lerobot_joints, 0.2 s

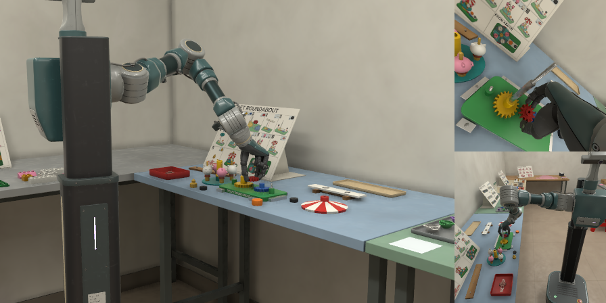R joints 115 48 108 125 139 64 60, 59 -583 60, 1 0 -100, 24 -97 0, 34, tips 15 21 124, 23 70 126, 6 69 125, -10 43 56, -22 42 51. Torso joints 655. Base. Camera -1556 307 424, 89 -44 -15, -44 -90 0
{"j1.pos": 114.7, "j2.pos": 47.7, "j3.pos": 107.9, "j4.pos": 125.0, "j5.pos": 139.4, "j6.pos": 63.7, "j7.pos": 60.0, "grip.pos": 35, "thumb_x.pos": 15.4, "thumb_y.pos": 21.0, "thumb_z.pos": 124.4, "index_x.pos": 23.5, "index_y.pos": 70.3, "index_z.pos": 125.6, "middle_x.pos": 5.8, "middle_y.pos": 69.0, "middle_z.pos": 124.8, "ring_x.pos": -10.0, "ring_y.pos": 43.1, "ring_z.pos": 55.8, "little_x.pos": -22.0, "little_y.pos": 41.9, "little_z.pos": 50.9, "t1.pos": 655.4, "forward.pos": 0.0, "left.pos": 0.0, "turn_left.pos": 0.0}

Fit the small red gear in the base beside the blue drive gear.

{"j1.pos": 114.7, "j2.pos": 47.6, "j3.pos": 108.3, "j4.pos": 124.9, "j5.pos": 140.0, "j6.pos": 63.1, "j7.pos": 60.1, "grip.pos": 20, "thumb_x.pos": 15.4, "thumb_y.pos": 36.0, "thumb_z.pos": 120.9, "index_x.pos": 22.6, "index_y.pos": 62.0, "index_z.pos": 123.7, "middle_x.pos": 5.8, "middle_y.pos": 63.5, "middle_z.pos": 122.8, "ring_x.pos": -9.9, "ring_y.pos": 42.7, "ring_z.pos": 55.9, "little_x.pos": -21.3, "little_y.pos": 41.0, "little_z.pos": 51.5, "t1.pos": 655.4, "forward.pos": -0.1, "left.pos": 0.1, "turn_left.pos": 0.0}
